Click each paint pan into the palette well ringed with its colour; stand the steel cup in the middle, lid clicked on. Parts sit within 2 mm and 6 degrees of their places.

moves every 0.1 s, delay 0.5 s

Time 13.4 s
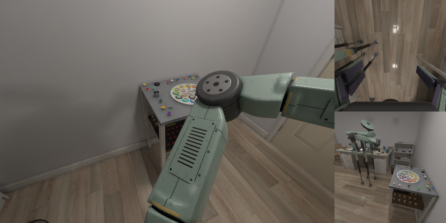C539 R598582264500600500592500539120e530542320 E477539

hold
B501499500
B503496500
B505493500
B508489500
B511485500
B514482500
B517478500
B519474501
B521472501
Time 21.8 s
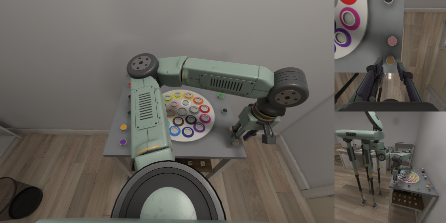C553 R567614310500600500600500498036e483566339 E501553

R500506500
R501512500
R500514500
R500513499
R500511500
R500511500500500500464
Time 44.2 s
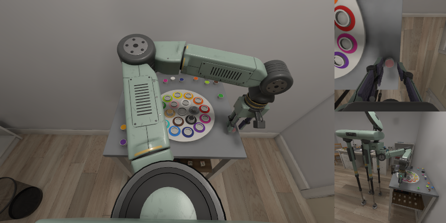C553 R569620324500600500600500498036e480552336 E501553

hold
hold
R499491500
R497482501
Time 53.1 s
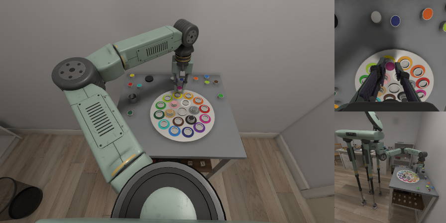C553 R516613374500600501600500494024e444558320 E501553

R530501458
R525501465
R520502473
R511504485
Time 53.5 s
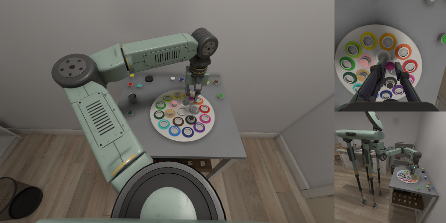C553 R529613357500600501600500494024e445556321 E501553

R504506494
hold
R500502501
R500501501
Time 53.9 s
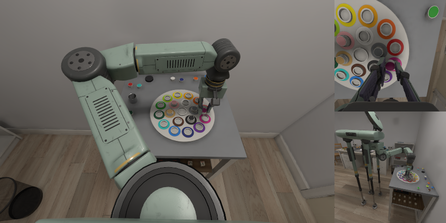C553 R539613342500600501600500494024e450553324 E501553

hold
hold
hold
R500505500
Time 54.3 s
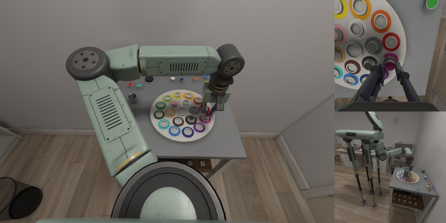C553 R542615338500600500600500494024e452554325 E501553

R500510500
R500511500
R500511500
R500514500
R500518500
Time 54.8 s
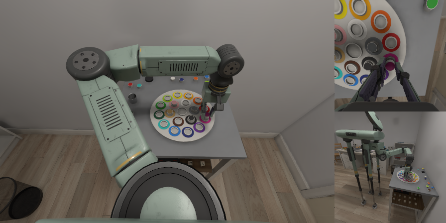C553 R542616338500600500600500494024e452554325 E501553

R500519500
hold
R500511501
R500503500
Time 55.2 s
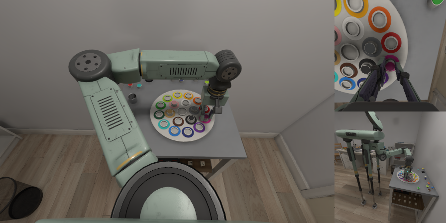C553 R542620338500600500600500494024e452556326 E501553

R500500500
R500498500
hold
hold
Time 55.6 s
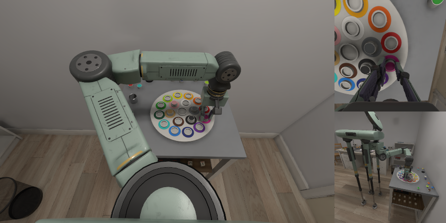C553 R542620339501600501600500494024e452557327 E501553

R500498500500500501512
hold
R500499500499500500500
hold
hold
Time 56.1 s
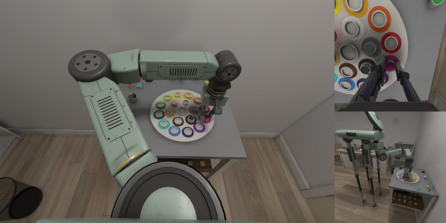C553 R542620338500600500600500494024e452556326 E501553

R500500500
R501495501
R501487502
R507485509
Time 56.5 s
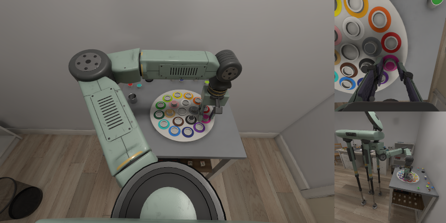C553 R542619338500600500600500494036e452556326 E501553

R516489521
R525495533500499500500
R529499539
R530500541501498500500
R531500542
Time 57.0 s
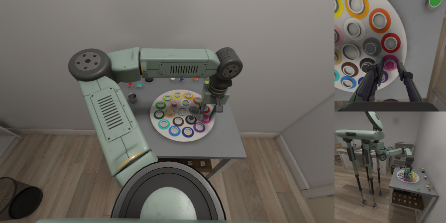C553 R542617339500600500600500494036e452555326 E501553

R530500541
R527501537501499500500
R521503529501498500500
R515506521
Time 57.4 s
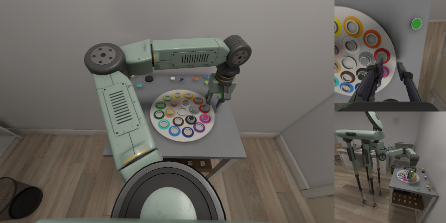C553 R551614350500600499600500494036e463554331 E501553

R509508512
R504506505
R501503501
hold
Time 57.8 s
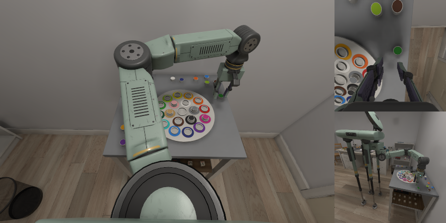C553 R563614367500600499600500496036e478555337 E501553

hold
hold
R500507500
R500514501
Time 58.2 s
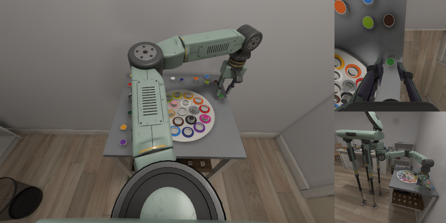C553 R568616373499600500600501497036e484557338 E501553

R500516501
R500513500500500500464
R500507499
R500503500
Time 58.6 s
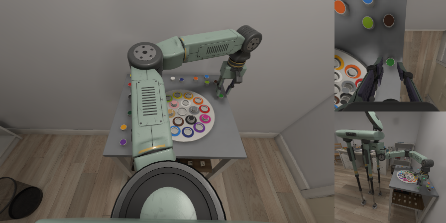C553 R567617373500600500600500497036e484557338 E501553

hold
hold
hold
hold
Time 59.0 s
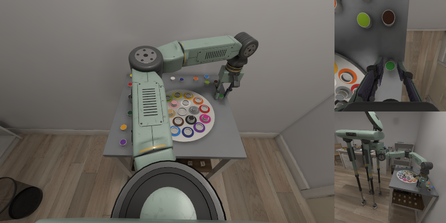C553 R567623373500600500600500497033e484560339 E501553

hold
R500491500
R496481499
R483475497
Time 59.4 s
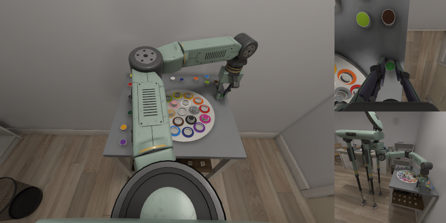C553 R567623373500600500600500497024e484560339 E501553

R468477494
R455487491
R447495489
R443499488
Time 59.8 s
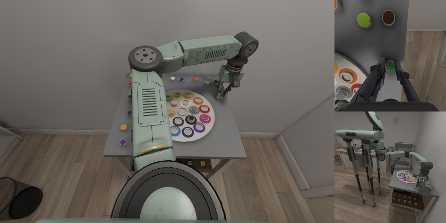C553 R567621373500600500600500497024e484560339 E501553

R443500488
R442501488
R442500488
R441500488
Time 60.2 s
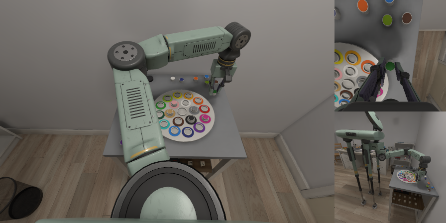C553 R556613371500600501600500498024e473555335 E501553

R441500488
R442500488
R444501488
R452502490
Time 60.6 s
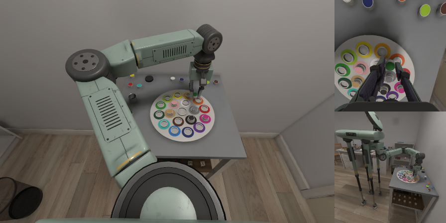C553 R532613366500600501600500498025e451555325 E501553

R462502493
R477504496
R491506498
R499505500
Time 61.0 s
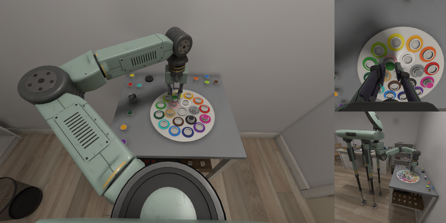C553 R505613360500600501600500497024e433556310 E501553

hold
R500501500
hold
hold
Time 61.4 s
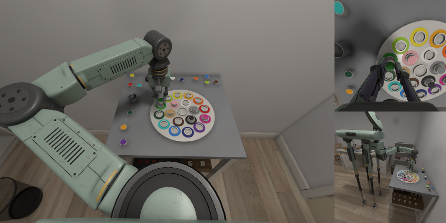C553 R491614358500600500600500498024e424558298 E501553

hold
R500505500
R500510500
R500512500
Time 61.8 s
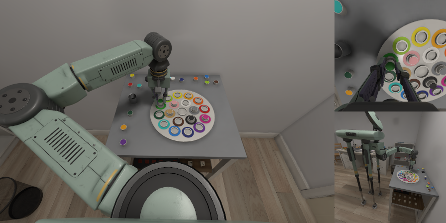C553 R491615358500600500600500497024e424559298 E501553

R500511500
R500514500
R500517500
R500520500
R500518500
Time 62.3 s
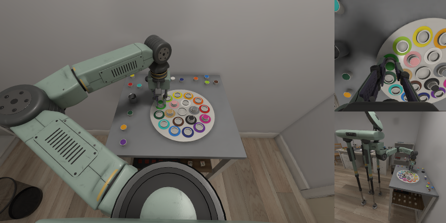C553 R491618358500600500600500497024e423560298 E501553

R500511500
R500504500
R500500500
R500499500
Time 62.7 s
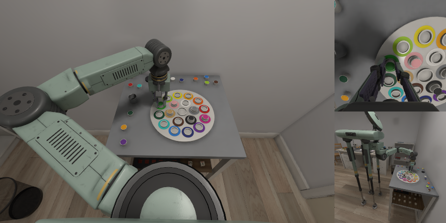C553 R491620358500600501600500497024e423562299 E501553

R500498500
R500498500499499500500
hold
hold
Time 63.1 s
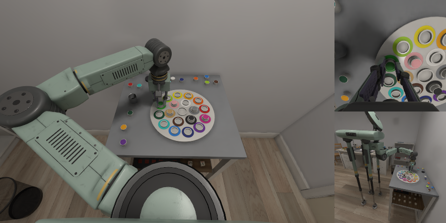C553 R491620358500600501600500497024e423561298 E501553

R500498500500500500512
hold
hold
hold
R500499500
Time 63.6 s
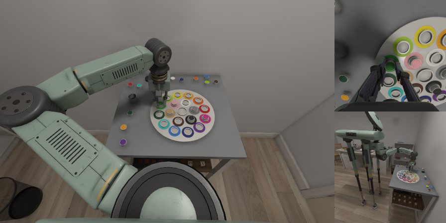C553 R491620358500600500600500498024e423561298 E501553

R499493499
R497486499
R485486495
R472491490
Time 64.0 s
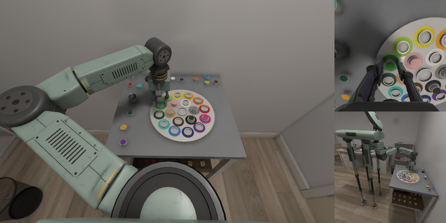C553 R491619358500600500600500498036e423561298 E501553

R463496487
R458499486
R457500485
R458500485
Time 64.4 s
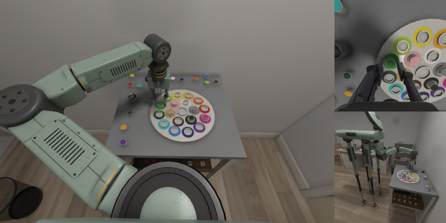C553 R490615357500600500600500498036e423559297 E501553

R460501487
R466502489
R474505492
R483507494
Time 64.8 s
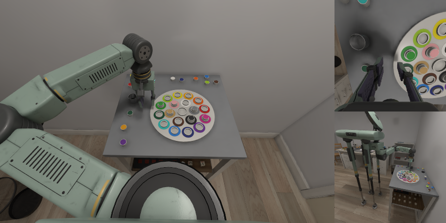C553 R475614352500600501600500498036e417559285 E501553

R492506497
R498504499
hold
hold
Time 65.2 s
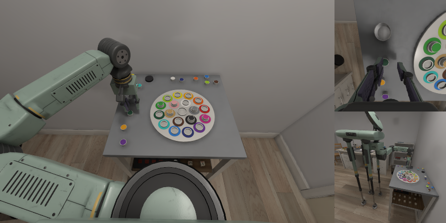C553 R459614347500600500600500498036e412562271 E501553

hold
R500507501
R501514502
R501516502
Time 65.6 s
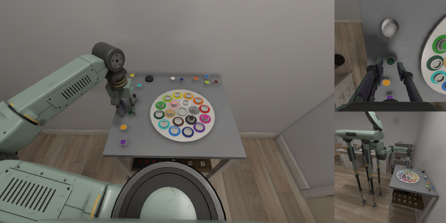C553 R456616346500600500600500498036e411563267 E501553

R501513501500500500464
R500508500
hold
hold
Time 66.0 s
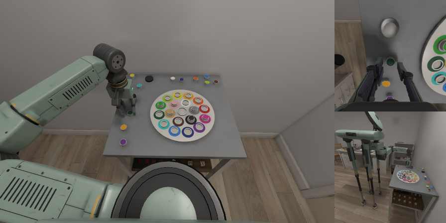C553 R456618346500600500600500498036e411564268 E501553

hold
R501491500
R503483500
R512478499
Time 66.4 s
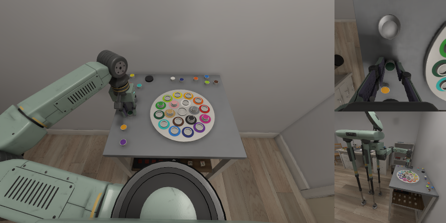C553 R456623346500600500600500498026e411566268 E501553

R524479498
R537485498
R546493497
R549499497
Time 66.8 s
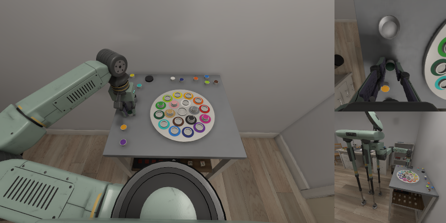C553 R457621346500600500600500498024e411566268 E501553

R548500497
R541501497
R532503498
R519505498
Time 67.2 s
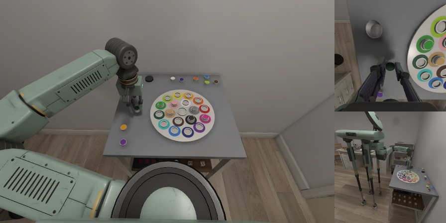C553 R468613345499600500600501498024e413560273 E501553

R507506500
hold
R499502500
hold
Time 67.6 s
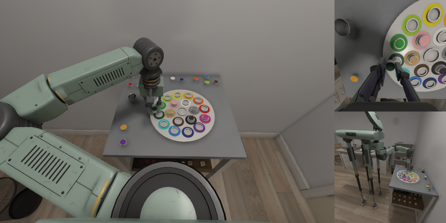C553 R487613344499600500600501498024e417558285 E501553

hold
hold
R500505500
R500510500
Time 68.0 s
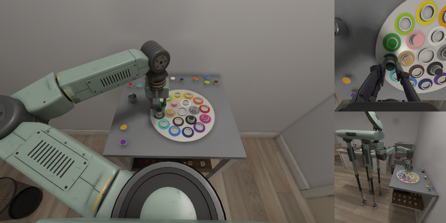C553 R490615344500600500600500498024e419558289 E501553

R500511500
R500511500
R500514500
R500518500
R500518500
